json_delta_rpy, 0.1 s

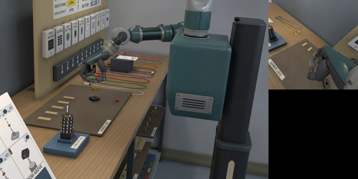R 447 -284 136, -5 25 -97, 95 32 3, 17, tips 17 22 107, 18 62 109, 6 45 65, -10 42 58, -22 41 52. Base. Camera 16 1088 605, 17 -93 -32, -98 -20 6

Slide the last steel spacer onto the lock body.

{"arm": {"position": {"x": -0.7, "y": 23.1, "z": 3.3}, "rotation": {"roll": -0.2, "pitch": -0.1, "yaw": 4.0}, "grip": 0.01, "thumb": {"thumb_x": -0.7, "thumb_y": -1.2, "thumb_z": -0.2}, "index": {"index_x": -0.8, "index_y": 0.9, "index_z": 0.5}}}
